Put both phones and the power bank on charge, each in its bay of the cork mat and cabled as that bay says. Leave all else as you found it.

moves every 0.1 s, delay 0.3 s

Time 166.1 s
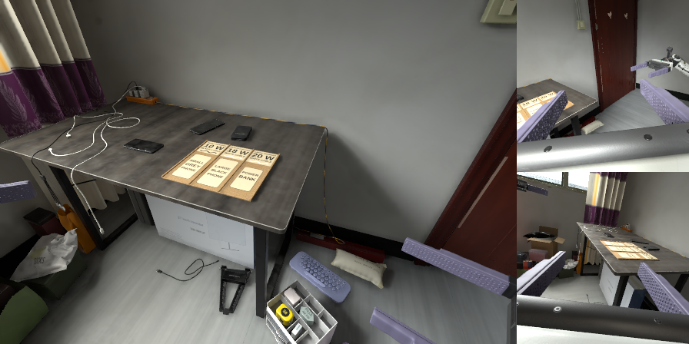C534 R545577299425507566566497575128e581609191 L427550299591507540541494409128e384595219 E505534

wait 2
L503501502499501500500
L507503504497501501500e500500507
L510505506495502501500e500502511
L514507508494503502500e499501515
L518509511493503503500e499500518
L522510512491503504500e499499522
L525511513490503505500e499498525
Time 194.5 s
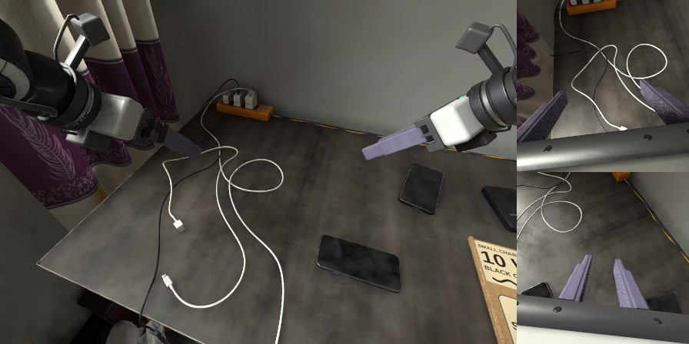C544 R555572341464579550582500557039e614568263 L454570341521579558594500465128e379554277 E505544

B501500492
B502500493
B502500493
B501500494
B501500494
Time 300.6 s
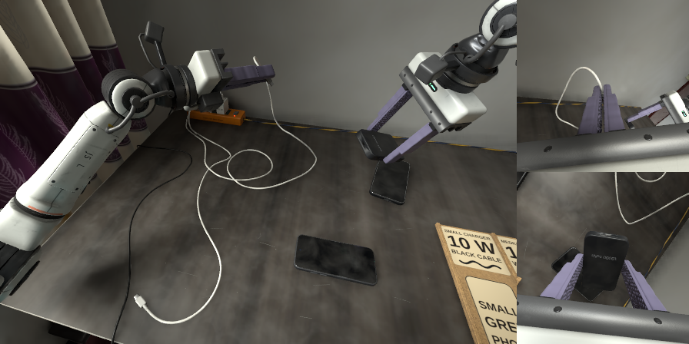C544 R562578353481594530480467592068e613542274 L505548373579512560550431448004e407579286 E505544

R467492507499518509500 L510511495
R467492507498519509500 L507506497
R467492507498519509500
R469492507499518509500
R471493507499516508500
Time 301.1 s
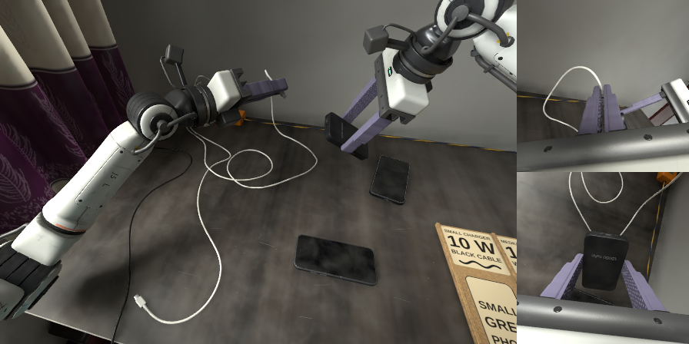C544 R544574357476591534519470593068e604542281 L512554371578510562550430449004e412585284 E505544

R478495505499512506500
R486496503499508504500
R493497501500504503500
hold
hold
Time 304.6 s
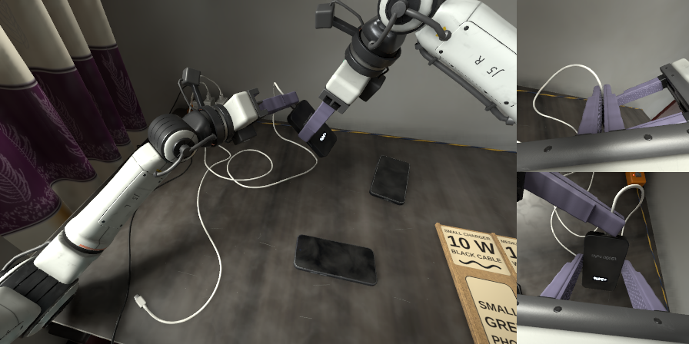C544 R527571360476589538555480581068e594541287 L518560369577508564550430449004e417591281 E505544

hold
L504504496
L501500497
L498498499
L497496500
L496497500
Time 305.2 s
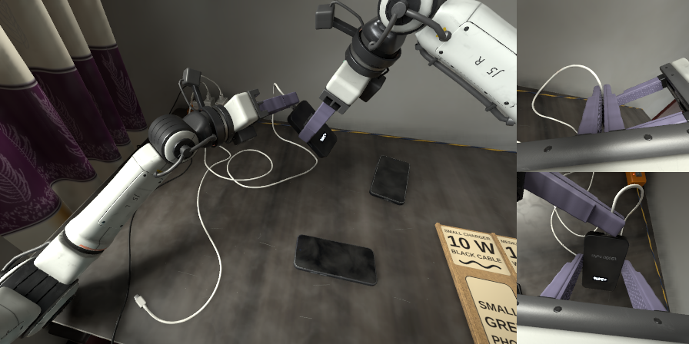C544 R527571360476589538554480582068e594541287 L517560368577508564550430449004e417591281 E505544

L496497500
R501499501
L498498500
hold
hold
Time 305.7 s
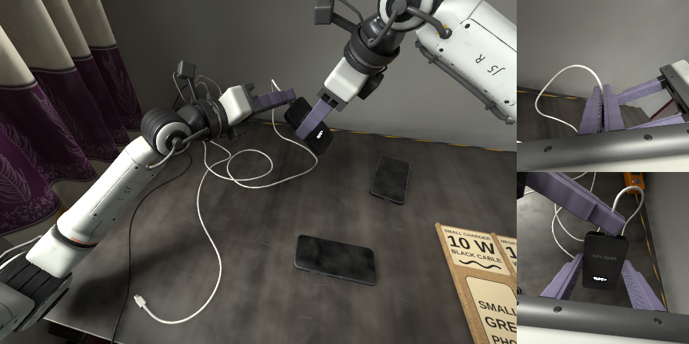C544 R525570361474588539554480582068e594541288 L516558369578509562549430449004e415589282 E505544

B500500495
B500500481
L500499500 B500500464
R504500500 B500500455
B500500458
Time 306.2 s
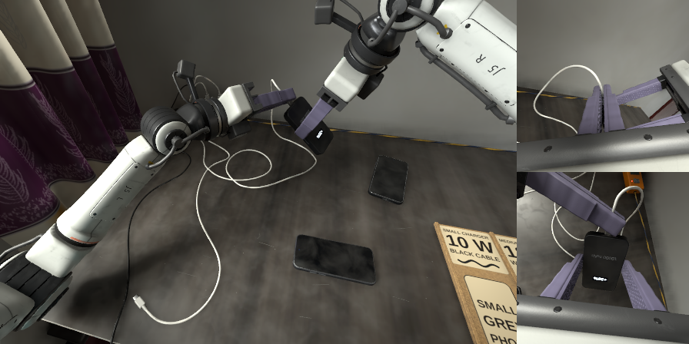C544 R525570361474588539554480582068e593541288 L516558369578509562549430449004e415588282 E505544

B500500472
hold
R500500501 L496499500
hold
hold
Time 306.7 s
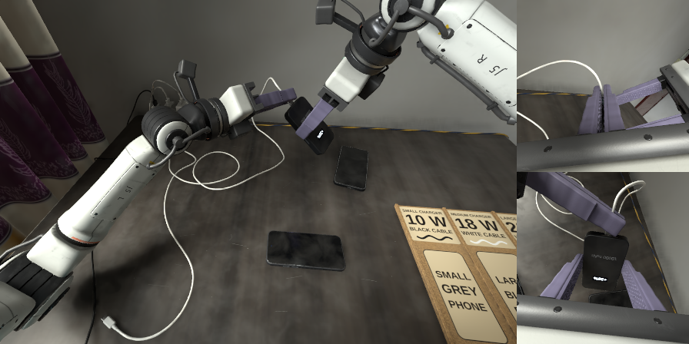C544 R526570361473588539554480582068e594541288 L516558369578509562550430449004e415588282 E505544

hold
R500499500500500500500 L500500500
hold
hold
R499498499 L499498500
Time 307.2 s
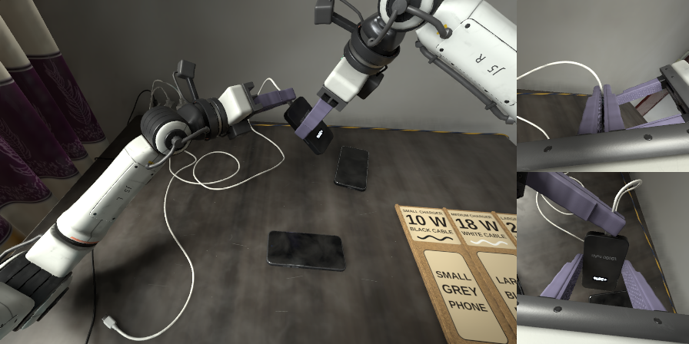C544 R525570361474588539554480582068e594541288 L516558369578509562550430449004e415588282 E505544

R500493500e500493500 L500493500e500493500
R500485500e500485500 L500486500e500485500
R500478499e500479500 L500478499e500480500
R500474499e499477500 L500474499e500478502
R500475500e499477501 L500475500e500478502
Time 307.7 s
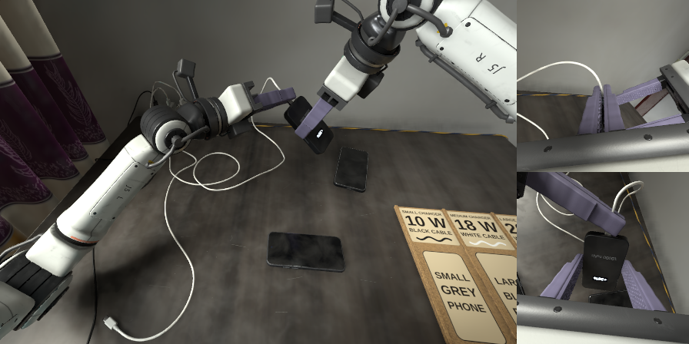C544 R525570361473588539554480582068e594542288 L516558369578509562550430449004e415589282 E505544

R500478500e500479500 L500479500e500480500
R500480500e500480500 L500481500e500480499
R500479500e500479500 L500480500e500479500
R500480500e500480500 L500480500e500480500
R500484500e501483499 L500485500e499482498
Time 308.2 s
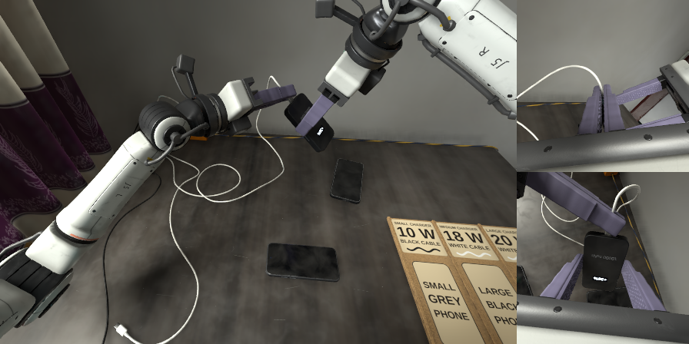C544 R525568361474588539554480582068e593541288 L516556369578509562550430449004e416589283 E505544

R500492500e501489499 L500492500e499488497
hold
hold
hold
hold
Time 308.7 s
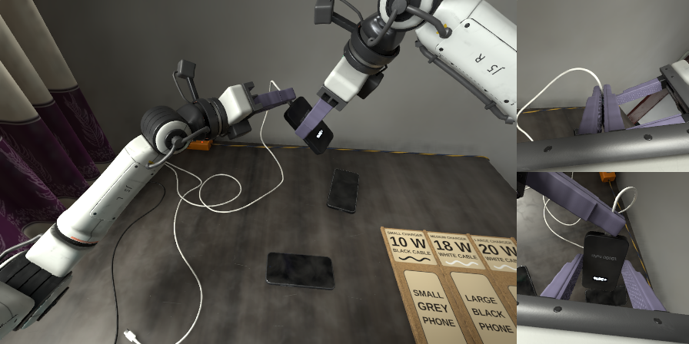C544 R525570361474588539554480582068e594541288 L516558369578509562550430449004e415589283 E505544

hold
L500499500500500500525
hold
hold
hold
hold
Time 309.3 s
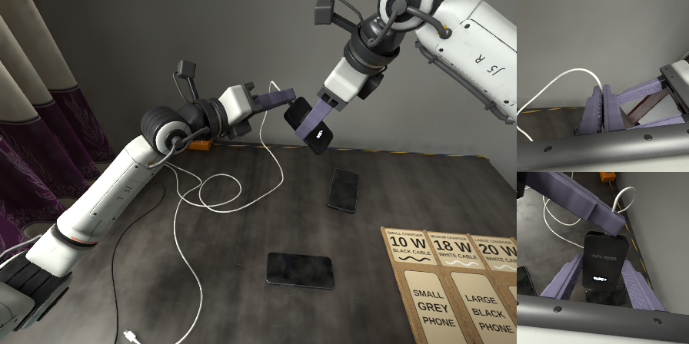C544 R525570361473588539554480582068e594541288 L516558369578509562550430449004e415588282 E505544

hold
hold
hold
hold
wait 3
L499500499
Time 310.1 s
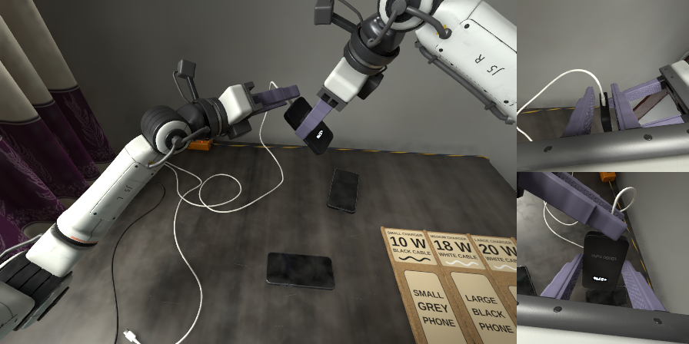C544 R525570361474588539554480582068e594541288 L516558369578509562550430449029e415588282 E505544

L495500495
L488499490
L478498483
L470498476500501501500
L470502476498502505500
R500499499 L474509481497503509503
R504503495499502500500 L479515486496504513500
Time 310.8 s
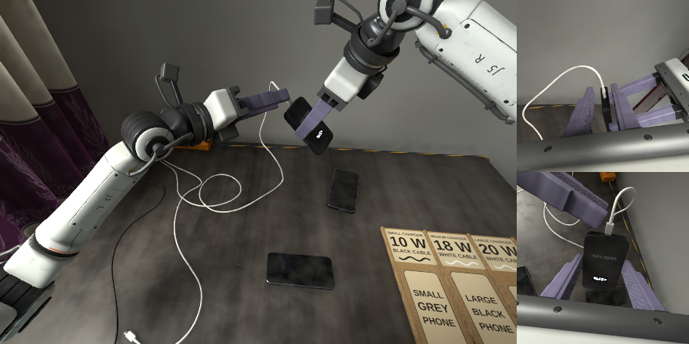C544 R525570361473588539554480582068e594541288 L508557363577510562550430449029e410589279 E505544

R510508488497504499500 L481519489495505515504
R519515479494508499500 L482521490494506517500
R525521470492511499500 L482522490494506517504
R530525464490513498500 L482521490494505517500
R531526462489513498500 L481521490494505517500
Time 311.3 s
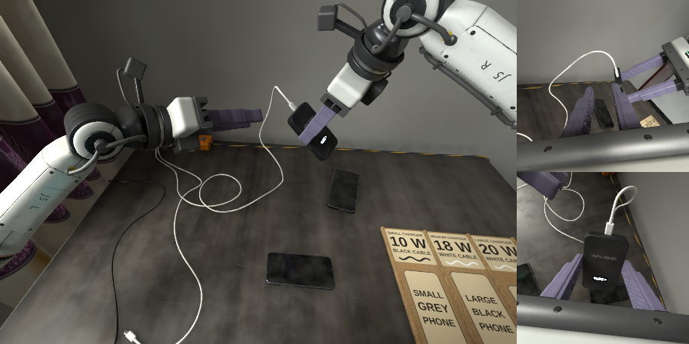C544 R528572357476590537557482580068e595542287 L495565354577530556561438450033e394582274 E505544

R532527461489514498500 L481521491495506517500
R532527461489514497500 L481521491495506517503
R532527461489514497500 L480521490494505518500
R531527461489514498500 L480520490494505518500
R533525463489514498500 L480520490494505517500
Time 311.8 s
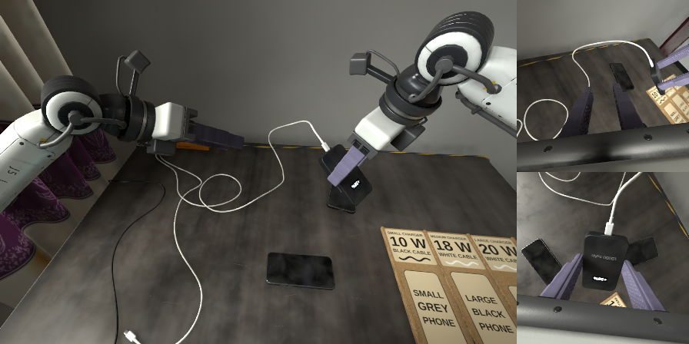C544 R545587337487596525576493565068e608547277 L485576349568559543573455448038e388572277 E505544

R537521466490513498500 L480520490494505517500
R542515471490512498500 L479520490494505517500
R547510478491512498500 L480519490495505517500
R550506482491511498500 L479519490495506517500
R552504483492511498500 L479519490494506517500
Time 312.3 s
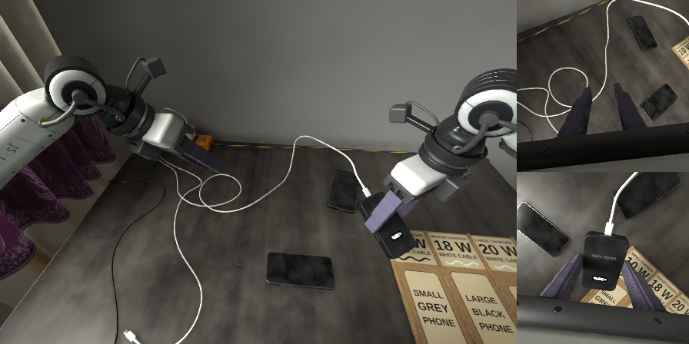C544 R564600317495600508590501544068e620551264 L474588344548583530579474445038e388565281 E505544

R553504484492511498500 L479517491494505516500
R552504484492511498500 L480516491495504516500
R552503484492511497500 L485513493496503513500
R552504483492511497500 L490508496497502508500
R552504483491511498500 L494504498499501504500
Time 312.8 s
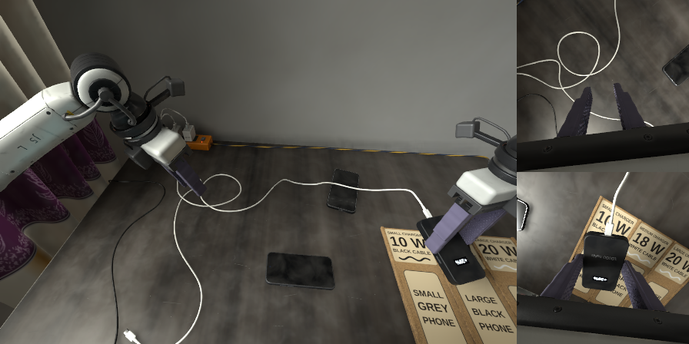C544 R592604307498600492597504523068e629549248 L462598338522596517578493438038e390561286 E505544

R552504484492510498500
R550504484492510498500
R548505483492510497500
R538508483494508498500
R526512484496506498500
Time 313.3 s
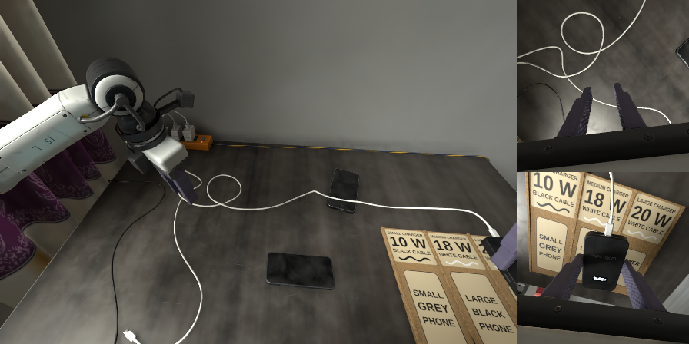C544 R621606298498597477600502502068e632546240 L458601337511598514577500436038e392560288 E505544

R514518484
R504523484
R499523485500500500500
R498518487
R499510492
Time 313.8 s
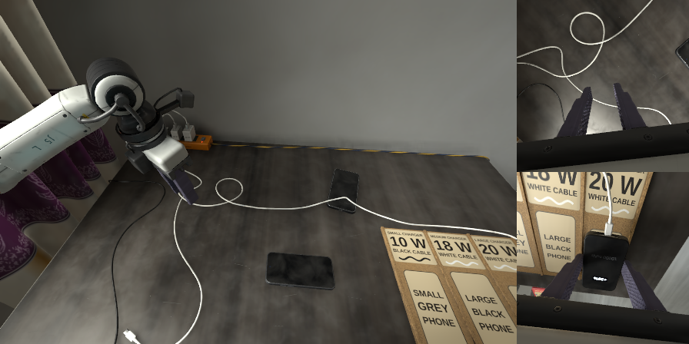C544 R636614289498595469600500491068e633546235 L458601337511598514577500436038e392560288 E505544

hold
hold
hold
hold
R500505500
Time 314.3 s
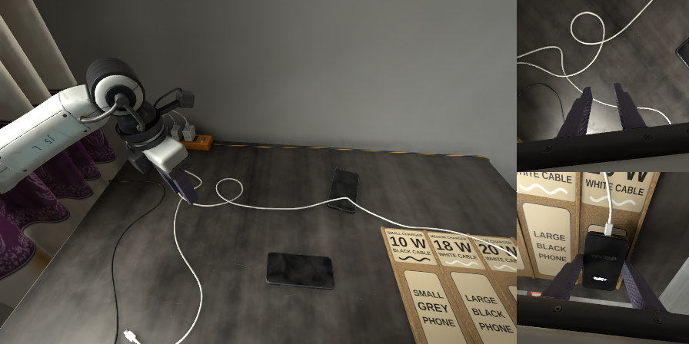C544 R636621284497595469600500491068e634546231 L458601337511598514577500436038e392560288 E505544

R499510500499500500500
R499512499
R500511499
R500507499
R500502500500500500512
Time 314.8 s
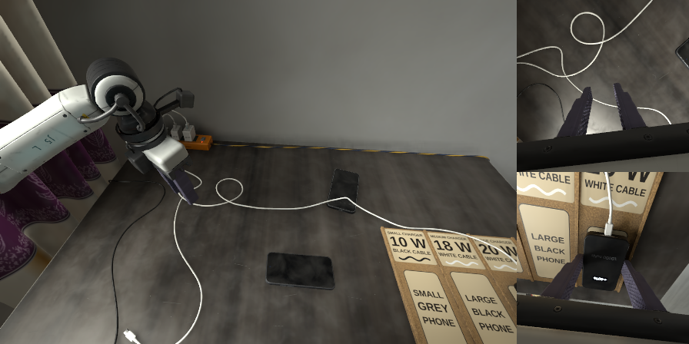C544 R635624284497595468600500491068e634546231 L458601337511598514577500436038e392560288 E505544

hold
hold
hold
R500500500
hold
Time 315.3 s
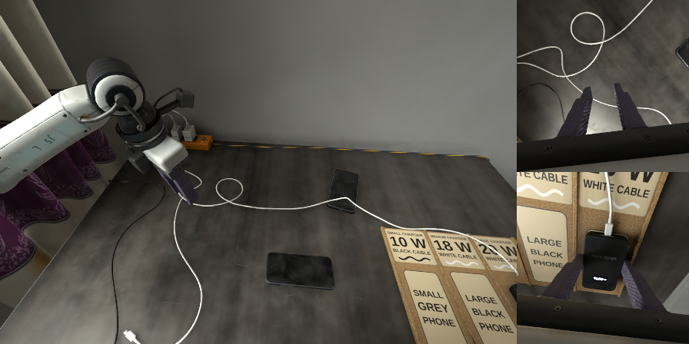C544 R635626284497595468600500491077e634547232 L458601337511598514577500436038e392560288 E505544

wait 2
R500492500 L497499505502499499500
R500481501 L494498511504496498500
R500466502 L489497518508493497500
R499456503 L486496524511490495500
R497453504 L484495528512489494500
R493456505501499500497 L482495530513488494500
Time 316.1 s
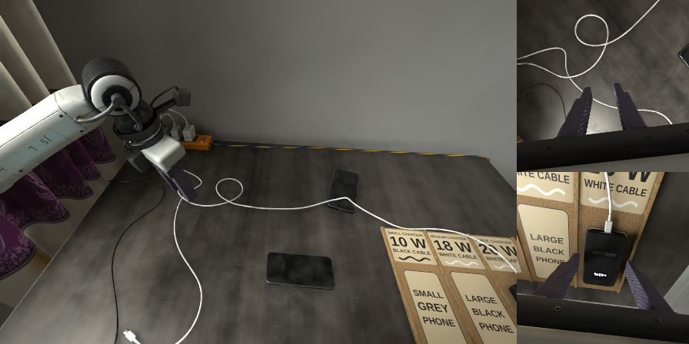C544 R635622284497595468600500491080e634546231 L457601339512598517579501438038e391560287 E505544

R481468505502497501500 L482494531514488494500
R468482504503496502500 L482494530514488494500
R456495504505494502496 L482493530514488494500
R449503504506493502492 L482493530513488494500
R446506504507493503500e500499501 L482494528513489494500
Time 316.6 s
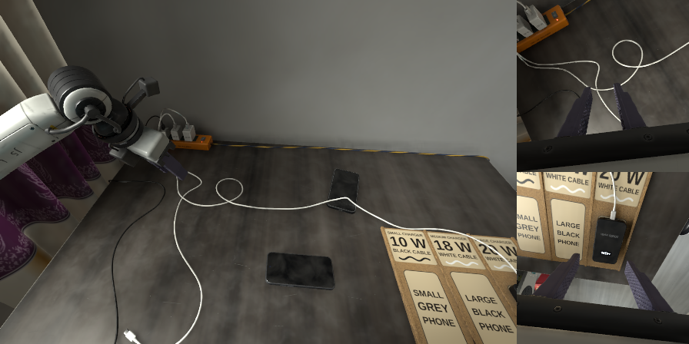C544 R631600287498596471600500493077e634542231 L448598354516590541590504456038e383561279 E505544

R445506504507493504496e499499505 L483494526512490494500
R445506504507493504500 L486495520509492496500
R445507504507492504496 L491497513506494498500
R445507504506492503500 L496499506504497499500
R445506504506493503496
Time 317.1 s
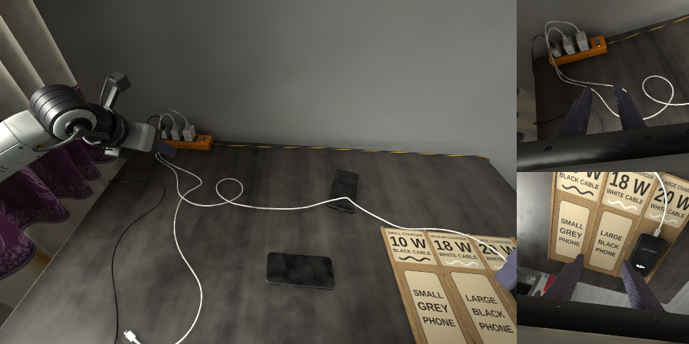C544 R604600289497598482600504506065e634542232 L439595370514575565597501477038e379562273 E505544

R445505504507493503500 L500500500500500500500
R446505503507492503496
R446506504507492503500
R446506504507493503496
R445505504507493504500e477512535
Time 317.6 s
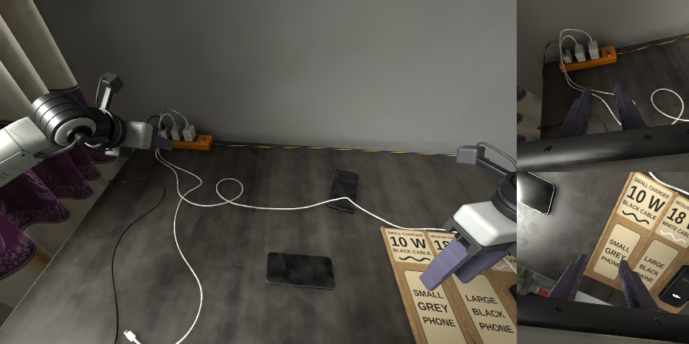C544 R574603291495600494598506521057e631548243 L436594373512571570598500483038e379563272 E505544

R445505504507492504497
R445505504507492503500
R445505504507493503500
R446505504507493503500
R446505503507492503500
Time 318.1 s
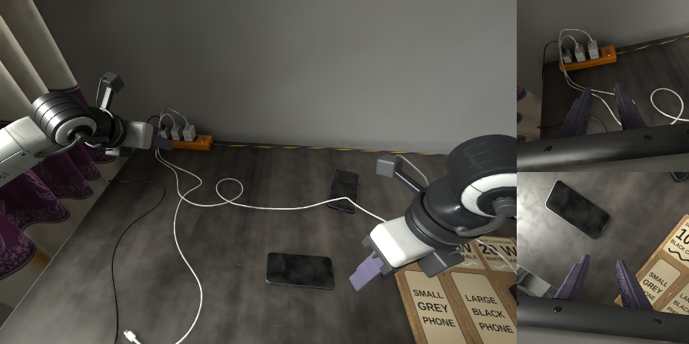C544 R544606293490599506593508536046e619556262 L436594373512571570598500483038e379563272 E505544

R445505504507492503500
R445504504507492503497
R445504503508492503500
R445505503508493503500
R445505503507493503500
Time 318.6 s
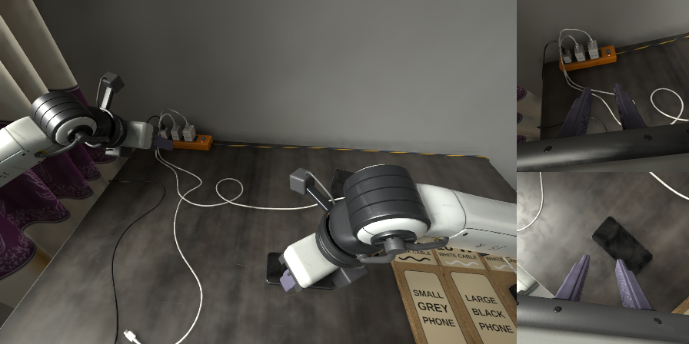C544 R513609295483597517586506550046e597563280 L436594373512571570598500483038e379563272 E505544

R446505504507492503500
R448506504507492503500
R452508503506493503500
R466514504504496502500
R481521504502498502500
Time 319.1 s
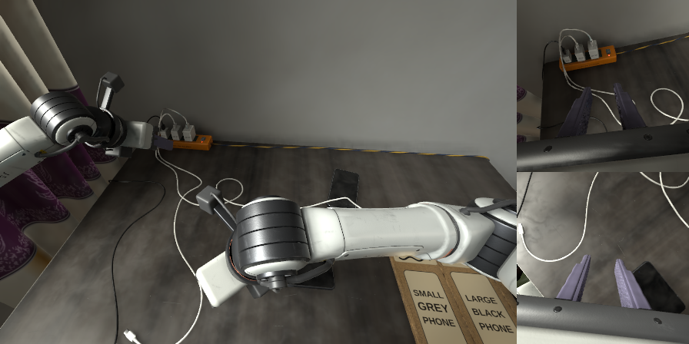C544 R483612297476593527578502563043e571566289 L436594373512571570598500483038e379563272 E505544

R491522504
R496519503
R499512502
hold
hold
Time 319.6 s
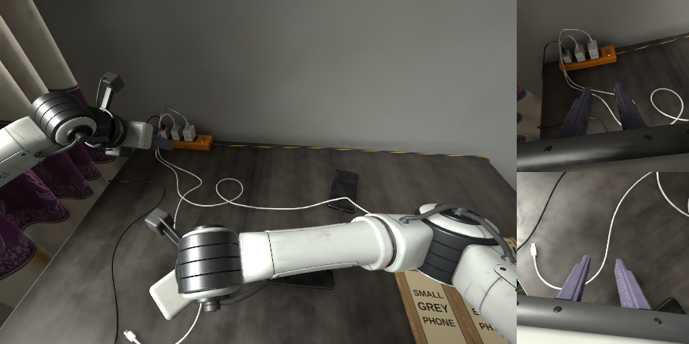C544 R467620299472591531573500568043e559570289 L436594373512571570598500483038e379563272 E505544

hold
R499505499500500500487 L497495501
R499511499 L493489501
R500513499 L489483501
R500511500 L488480501
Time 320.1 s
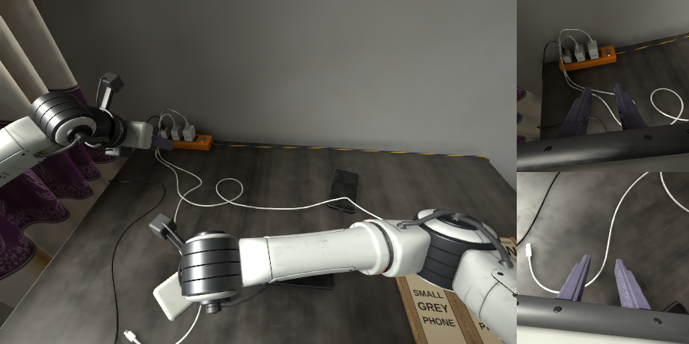C544 R466623299471591531573500568043e560571288 L436594373512571570598500482038e379563272 E505544

R500506501 L489482501
R500503500500500500470 L492487501
R501501500 L496494500
hold
L500500500
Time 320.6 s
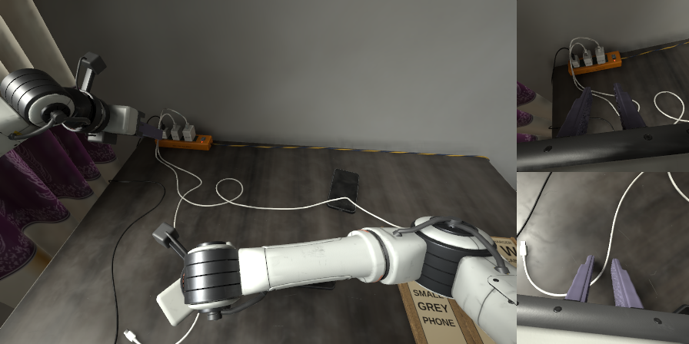C544 R466629299471591531573500568030e560573287 L431585374512571570598500482038e377559271 E505544

R500499500
R501492502501500500500
R502483505502501500500
R505470509502503501500
R506459511503504502500
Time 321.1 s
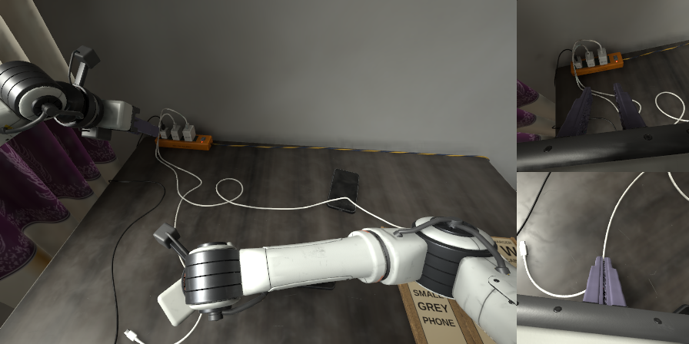C544 R466629299471591531573500568002e560573287 L430584374512571570598500483038e376559271 E505544

R508453513504504502500
R508450514504504501500
R508450515504505501500
R509451515505505502500
R511453519507507503500
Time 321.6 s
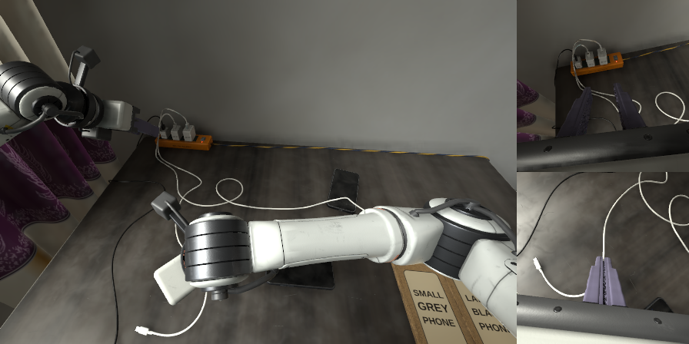C544 R469611304471588537577499564002e562566291 L430584374512571570598500483038e376559271 E505544

R514455524508509503500 L501500499
R517457529509510504500 L506499496501502499500
R519458532510511505500e514477503 L513498492502506499500
R520459532511511505500e518466503 L522497486502510498500
R520459532511511505500e516468501 L530496481503514497500e493497490
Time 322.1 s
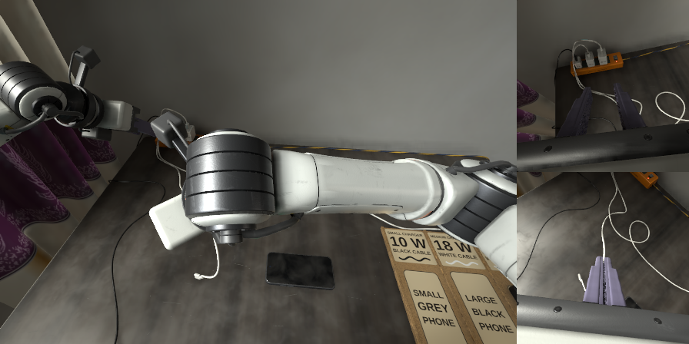C544 R475584314472582550584496554002e563553294 L430584374512571570598500482038e376559271 E505544

R520458532511512505500 L535495478504516497500
R520458531511512505500 L538495476505517497497
R521459531511511504500e511477498 L538496474504518497500
R520459531511511504500e512471497 L538495474504518497500
R519463528509510504500e510475496 L538494474504518496500
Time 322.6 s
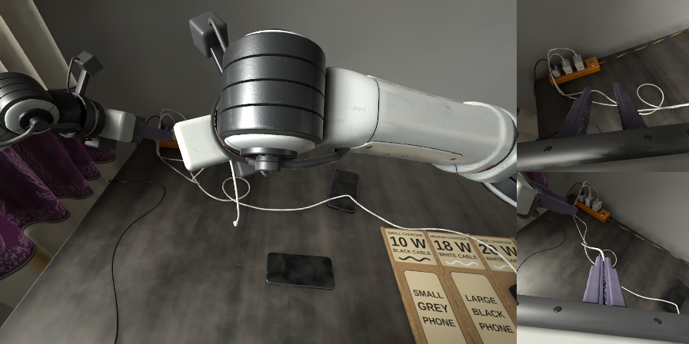C544 R486561331478568570594496534002e571539295 L443582366529566569593498463038e373558267 E505544

R516469523508508504500e506486497 L538495474504518496500
R511477517505505503500 L537495474504518497500
R507484511503503501500 L537495474505517497500
R505489508 L536496474504516497500
R505490507 L532495477503515497500
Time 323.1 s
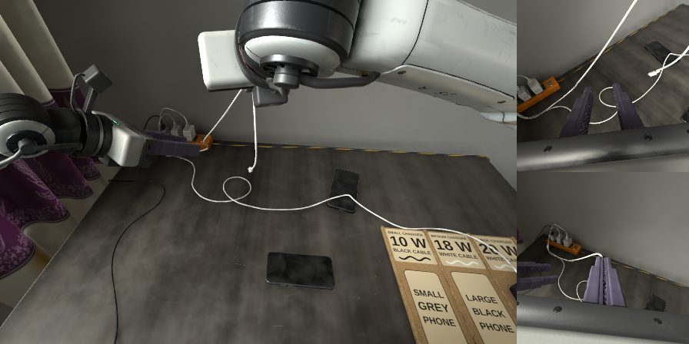C544 R496540347488552584599499515002e576527294 L464579351555558560575497434035e372558263 E505544

R505491507 L525496483503512497500
R504492506 L516498488502508498500
R502495504 L507499494501504499500
L502499498
hold
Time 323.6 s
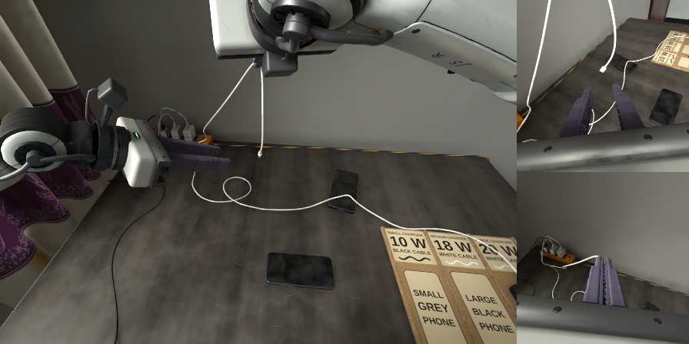C544 R500534352490550586599499512002e577525293 L482576338573551546553499415035e374562265 E505544

hold
hold
hold
hold
hold
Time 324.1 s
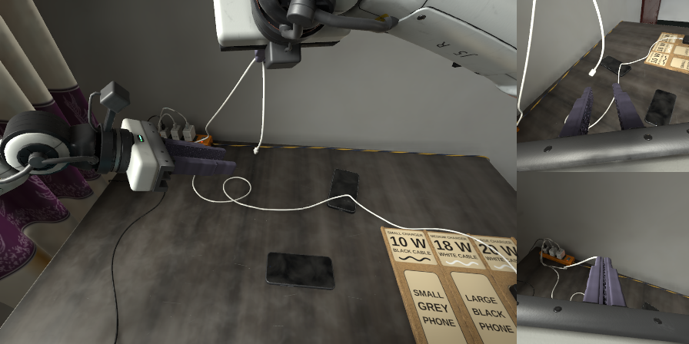C544 R500532353490550586599499512002e578524293 L484576337575549543550500413035e374562265 E505544

hold
hold
hold
hold
hold
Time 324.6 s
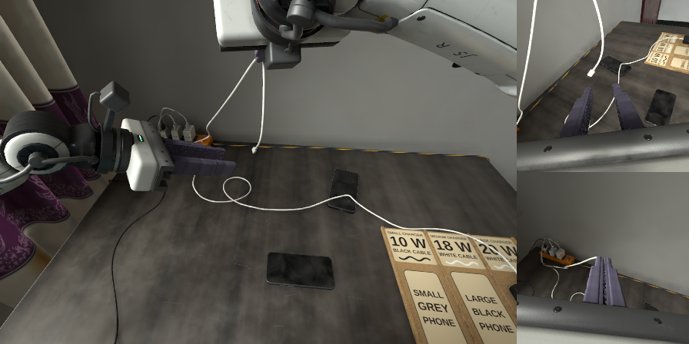C544 R500532353490550586599499512002e578524293 L484576337575550544550500414035e374562265 E505544

L501500501502501501500
L502500503506502503500
L504500504510503504500
L505499505513504504497
L505499506515505505500
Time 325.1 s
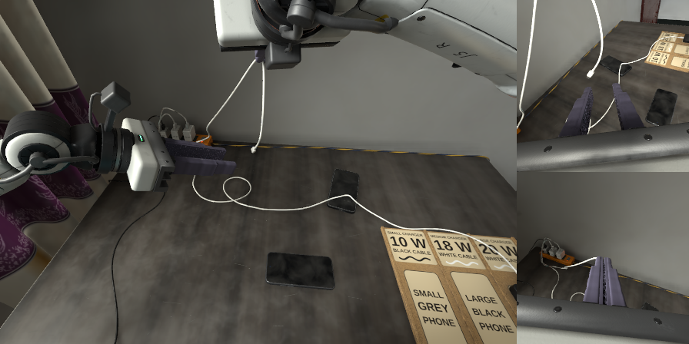C544 R500532353490550586599499512002e578524293 L484576337575549544549502413035e374562265 E505544

L505499507516505506500
L505500507516505506500
L506499506517505506500e501501501
L505499506517504506500
L505499507516504505500
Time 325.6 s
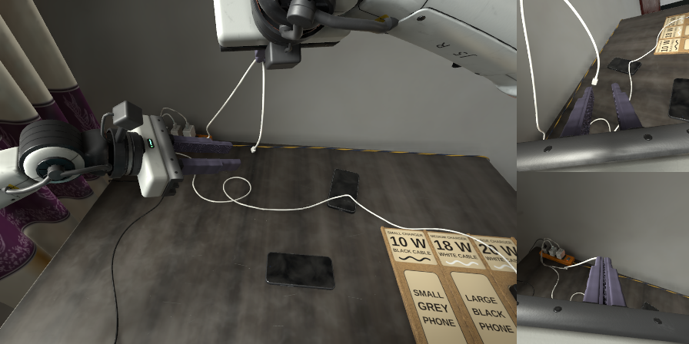C544 R500532353490550586599499512002e578524293 L487576340574544550540530414032e375564266 E505544

L506500506513504505500
L506500506511503504500
L507501507507502502500
L508503507503501501500
L509504507
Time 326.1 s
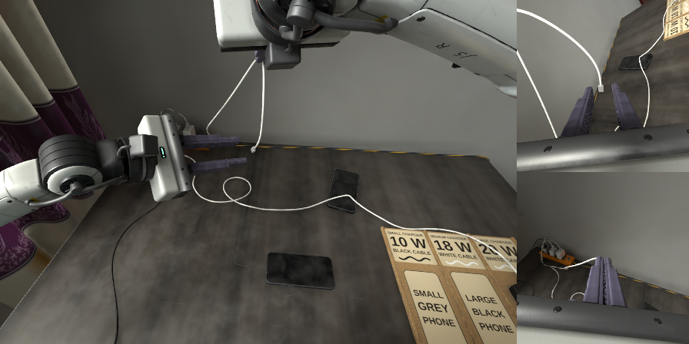C544 R500532353490550586599499512002e578524293 L490575344575536556529558424032e377566267 E505544

L510505508
L511506509
L511505508
L510504508
L509504507
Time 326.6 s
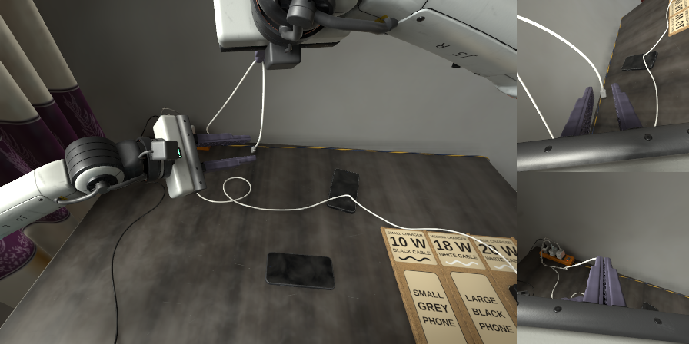C544 R500532353490550586599499512002e578524293 L495577348575535556527562426032e381570271 E505544

R500500500500500501500 L506503504
hold
hold
hold
hold
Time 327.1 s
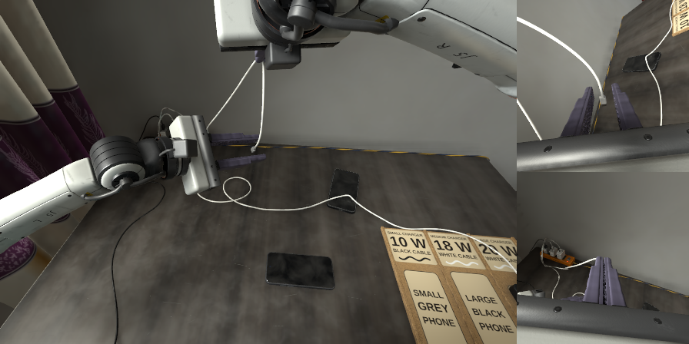C544 R500532353489550586599500512002e578524293 L500579351575535556527562426032e387573275 E505544

hold
hold
hold
L500500500500500500467
hold
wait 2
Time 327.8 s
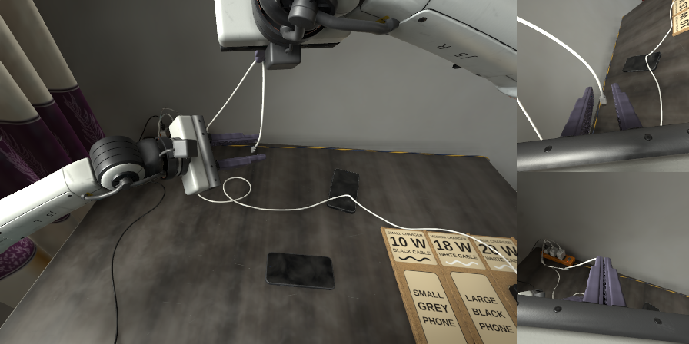C544 R500532353489550586599500512002e578524293 L499579351575535557527562426032e387573275 E505544

hold
hold
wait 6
R500508500
R500518500500500500516
R500529500
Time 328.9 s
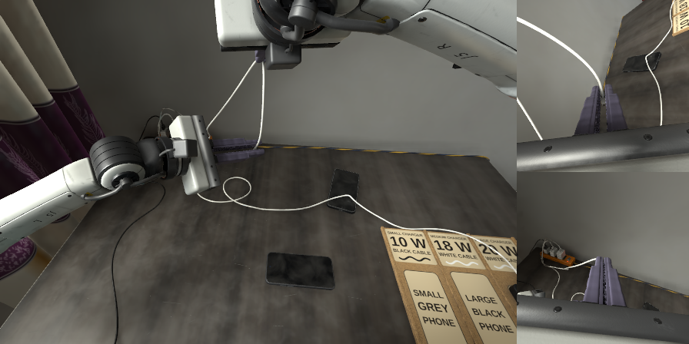C544 R500532353489550586599500512002e578524293 L499579351575535557527562426009e387573275 E505544

R500535500500500500528
R500531500
R500522499
R500512499
hold
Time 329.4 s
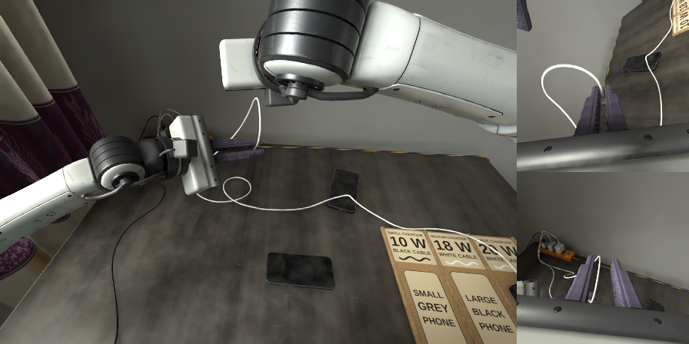C544 R500546353489550586599500512030e580531293 L499579351575535556527562426009e387573275 E505544

hold
R501499499
R503495494
R507490487
R512483478500500499500
